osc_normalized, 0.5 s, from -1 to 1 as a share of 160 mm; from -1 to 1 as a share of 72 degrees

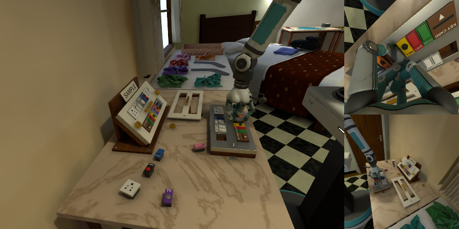R 391 -150 852, 3 4 -100, 100 0 3, 35, tips 0 -44 147, -20 7 90, 9 14 148, -9 14 148, 14 4 117. Base. Camera 541 583 1294, 17 -84 -51, -99 -17 -5

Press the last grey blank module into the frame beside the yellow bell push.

[-0.006, 0.000, -0.069, 0.000, 0.000, 0.000, 0.74, 0.000, 0.000, 0.000, 0.000, 0.000, 0.000, 0.000, 0.000, 0.000, 0.000, 0.000, 0.000, 0.000, 0.000, 0.000, 0.000, 0.000, 0.000]
